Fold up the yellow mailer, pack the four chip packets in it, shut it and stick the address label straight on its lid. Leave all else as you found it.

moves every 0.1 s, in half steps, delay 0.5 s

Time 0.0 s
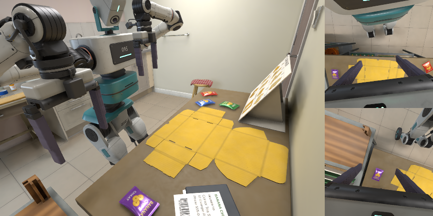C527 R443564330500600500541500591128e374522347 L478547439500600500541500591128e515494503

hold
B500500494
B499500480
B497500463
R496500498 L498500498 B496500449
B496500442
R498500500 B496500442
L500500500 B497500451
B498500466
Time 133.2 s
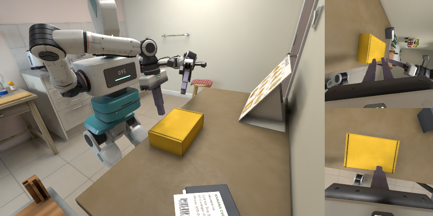C527 R491584397513599491446500416000e414505374 L518575436473547416502413451020e522564563

R527516404501444488540 L518496465532512470500
R529512394497440484540 L520494463536514466500
R529508394491438480540 L520492465538514468500
R527502398487436479540 L520492465536514468500
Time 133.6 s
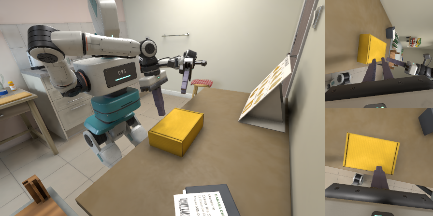C527 R492585392515599494455501411000e412508370 L519574434474553420495416446020e526565558

R525500401483438477523e471536475 L520494465536514466500
R523496405477440475500e473534479 L518494467534512468500
R521492411473440475500e477536481 L517494471531510472500
R518492415471440477500 L513496479521508481500
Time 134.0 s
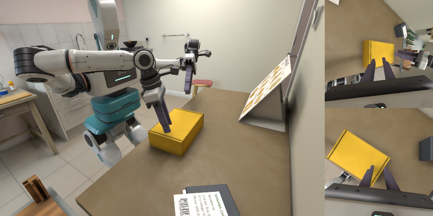C527 R499588370528596501499502400057e405521359 L524573426481578440471437428026e536559531

R514490419469442478500 L507498490511504487500
R512488421467444478500
R506488418463446478500
R498490414461448478500
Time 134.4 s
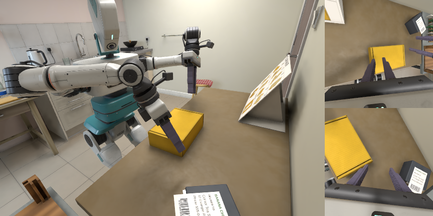C527 R504587348543590503543483411080e400530354 L528572419497593464452467419026e535547508

R487490411461448478500 L500500498
R473492407459452478500
R461498408461458480500
R462500426469470486500
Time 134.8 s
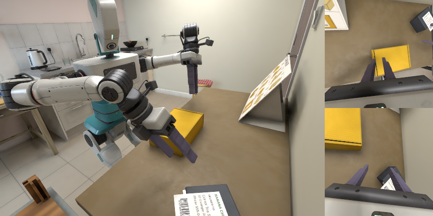C527 R506584328558581503571451450080e397537352 L529571418501595469449474418026e534544503

R471502449478480491500
R485500475488490497500
R496500492
R500500500500500500500
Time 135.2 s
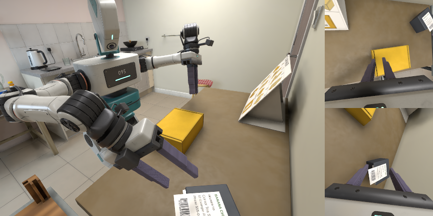C527 R500583310568573503573433488080e393544350 L529571417501595469449474418026e534544503

hold
R502502500
R508506500
R514514501
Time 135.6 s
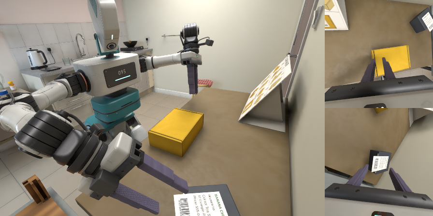C527 R496583303571571502571429502080e392547349 L529571417501595469449474418026e534544503

R520522499
R526526499
R528528501
R524524501
R518518499
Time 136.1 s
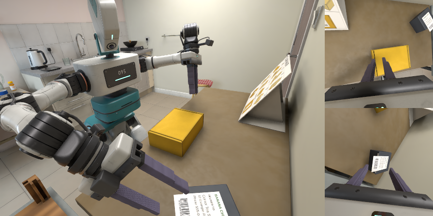C527 R497584303571571502571429502080e393547350 L529571417501595469449474418026e534544503

R512512499
R506506500
hold
hold
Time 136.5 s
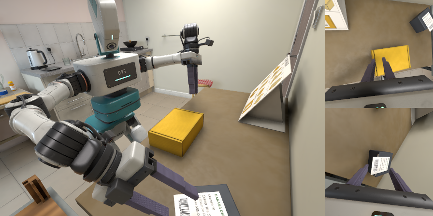C527 R503590302571571502571429502080e399550350 L529571417501595469449474418026e534544503

R500500500500502500460
R500500500500502500460
R500498500500500500460
hold
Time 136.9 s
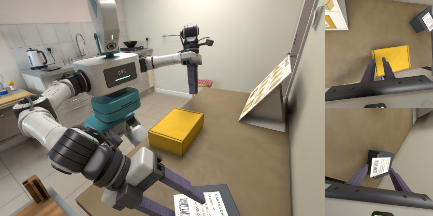C527 R505592302571571502571429502080e401550351 L529571417501595469449474418026e534544503

R500500500500500500460
R500500500500500500460
R500500500500500500460
hold
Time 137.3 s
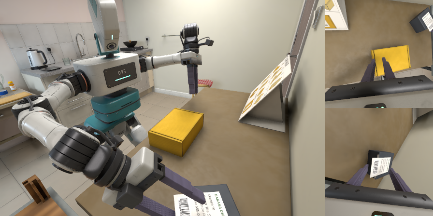C527 R505592302571571501571429501074e400550351 L529571417501595469449474418026e534544503

hold
hold
hold
R502494500
